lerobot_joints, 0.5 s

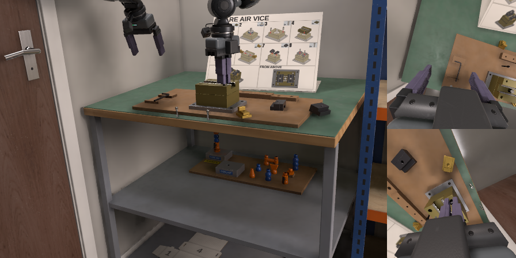R joints 17 21 -74 91 -58 -64 -123, 208 -39 109, 0 1 -100, -95 31 1, 8. L joints -43 9 -2 120 1 -55 14, 257 270 181, 37 4 -93, 11 -99 0, 94. Torso joints 713. Base. Camera -798 -549 341, 80 50 -32, 51 -86 -6
{"right_j1.pos": 16.7, "right_j2.pos": 21.0, "right_j3.pos": -73.8, "right_j4.pos": 91.2, "right_j5.pos": -58.3, "right_j6.pos": -63.7, "right_j7.pos": -122.8, "right_grip.pos": 9, "left_j1.pos": -42.5, "left_j2.pos": 8.9, "left_j3.pos": -2.3, "left_j4.pos": 119.7, "left_j5.pos": 1.0, "left_j6.pos": -55.3, "left_j7.pos": 14.0, "left_grip.pos": 100, "t1.pos": 713.2, "forward.pos": 0.0, "left.pos": 0.0, "turn_left.pos": 0.0}

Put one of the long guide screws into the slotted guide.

{"right_j1.pos": 12.1, "right_j2.pos": 20.8, "right_j3.pos": -68.6, "right_j4.pos": 91.3, "right_j5.pos": -54.5, "right_j6.pos": -66.5, "right_j7.pos": -113.4, "right_grip.pos": 0, "left_j1.pos": -42.5, "left_j2.pos": 8.9, "left_j3.pos": -2.3, "left_j4.pos": 119.7, "left_j5.pos": 1.0, "left_j6.pos": -55.3, "left_j7.pos": 14.0, "left_grip.pos": 100, "t1.pos": 713.3, "forward.pos": 0.0, "left.pos": 0.0, "turn_left.pos": 0.0}
